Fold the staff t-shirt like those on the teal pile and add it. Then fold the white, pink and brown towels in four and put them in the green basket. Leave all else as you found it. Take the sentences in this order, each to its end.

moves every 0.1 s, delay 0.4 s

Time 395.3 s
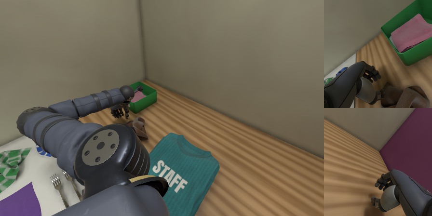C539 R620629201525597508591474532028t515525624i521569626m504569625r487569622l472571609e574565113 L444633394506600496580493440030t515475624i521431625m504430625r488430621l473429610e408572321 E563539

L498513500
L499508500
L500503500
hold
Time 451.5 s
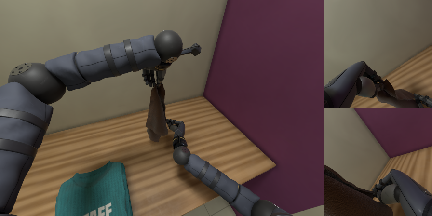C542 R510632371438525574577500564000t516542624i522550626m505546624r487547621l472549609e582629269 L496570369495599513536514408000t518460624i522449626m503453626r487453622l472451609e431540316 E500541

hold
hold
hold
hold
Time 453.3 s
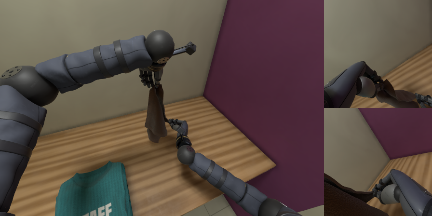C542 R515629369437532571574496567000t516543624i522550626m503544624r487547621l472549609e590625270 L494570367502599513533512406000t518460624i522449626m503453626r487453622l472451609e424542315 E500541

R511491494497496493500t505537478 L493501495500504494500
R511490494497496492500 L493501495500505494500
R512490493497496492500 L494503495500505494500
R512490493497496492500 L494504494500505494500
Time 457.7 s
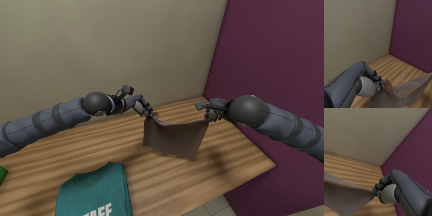C542 R548596342493598518515483597000t517544624i522551626m503544624r487547621l472549609e621578284 L489596350562578500492507401000t518460624i522449626m504454625r487453622l472451609e385575290 E500541

hold
hold
hold
hold
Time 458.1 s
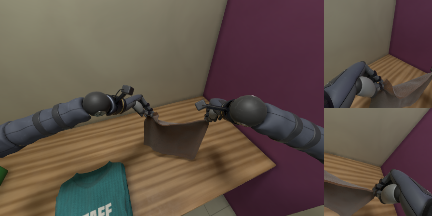C542 R548596342493598518515483597000t517544624i522551626m503544624r487547621l472549609e621578284 L489596350562578500492507401000t518460624i522449626m504454625r487453622l472451609e385575291 E500541

hold
hold
hold
hold
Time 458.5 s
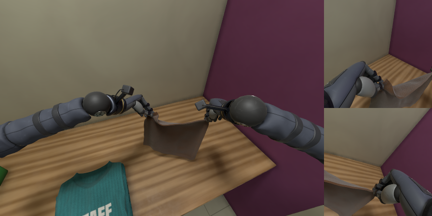C542 R548596342493598518515483597000t517544624i522551626m503544624r487547621l472549609e621578284 L489596350562578500492507401000t518460624i522449626m504454625r487453622l472451609e385575291 E500541

hold
hold
hold
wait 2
R502500500499500500500 L500504500499500497500e497501497
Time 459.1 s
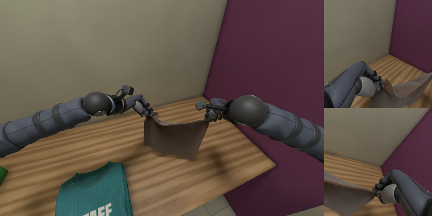C542 R548596342493598518515483597000t517544624i522551626m503544624r487547621l472549609e621578284 L489596350562578500492507401000t518460624i522449626m504454625r487453622l472451609e385575291 E500541

R504499500498500499500 L500508500498501493500e496504494
R505499500497499499500 L500512501497501490500e494507491
R505499499497499499500 L500514501497502488500e494511489
R506499499496500499500 L500515500497502487500
R506499500496500499500 L500515500497502488500
R505500500497500499500 L500513500497502490500
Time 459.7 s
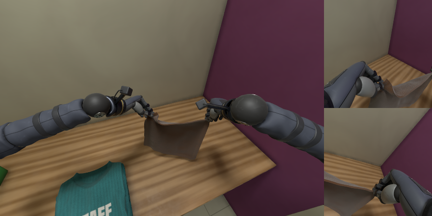C542 R549595342494598516515485598000t517544624i522551626m503544624r487547621l472549609e622577284 L489597350567574498491505401000t518460624i522449626m504454625r487453622l472451609e383576288 E500541

R504500500498500499500 L500510500498501492500
R503500500 L500506500499500495500
hold
hold
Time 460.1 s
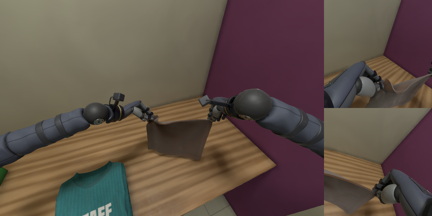C542 R552595342495599511514490598000t517545624i523552626m503545624r487547621l472549609e622576283 L490603350579561493489502401000t518460624i522449626m504454625r487453622l472451609e382581284 E500541

hold
hold
hold
hold
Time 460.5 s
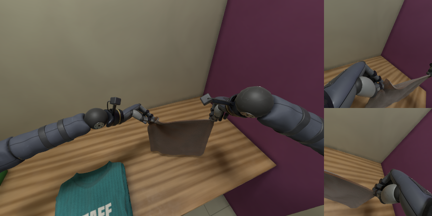C542 R553595342496599510514491599000t517545623i523552626m503545624r487547621l472549609e623575283 L490605350582556492489502401000t518460624i522449626m504454625r487453622l472451609e382582283 E500541

hold
hold
hold
hold
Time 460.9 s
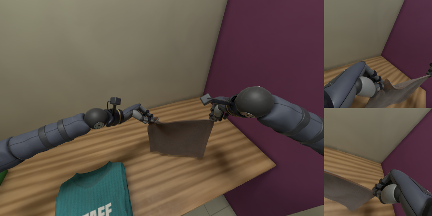C542 R553595342496599510514491599000t517545623i523552626m503545624r487547621l472549609e623575283 L490605350582556492489502401000t518460624i522449626m504454625r487453622l472451609e382582283 E500541

hold
hold
hold
hold
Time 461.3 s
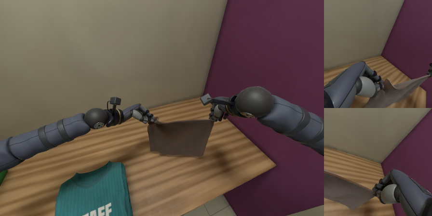C542 R553595342496599510514491599000t517545623i523552626m503545624r487547621l472549609e623575283 L490605350582556492489502401000t518460624i522449626m504454625r487453622l472451609e382582283 E500541

hold
hold
hold
hold
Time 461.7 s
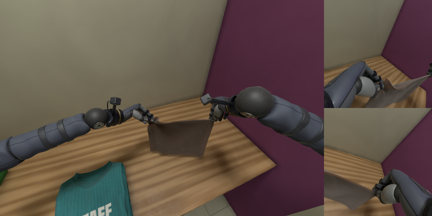C542 R553595342496599510514491599000t517545623i523552626m503545624r487547621l472549609e623575283 L490605350582556492489502401000t518460624i522449626m504454625r487453622l472451609e382582283 E500541

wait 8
R500502500499500500500 L500503501
R500504501 L500505501500501501500
R500506503498500500500 L500507502
R500506503 L500507503500501501500
R500506503498500500500 L501509503
R500507504 L501509503500501501500
R500508505498500500500 L501509503500501502500
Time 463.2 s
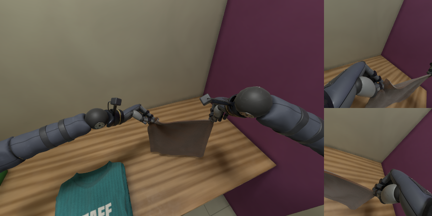C542 R553596342496600508514492599000t517545623i523552626m503545624r487547621l472549609e622576283 L490607351582557491488501401000t518460624i522449626m504454625r487453622l472451609e382582284 E500541

R500508505 L500509505500501502500
R500508505498500501500 L500510505499501502500
R501509506 L500510506499501502500
R501510507 L501510507500500502500
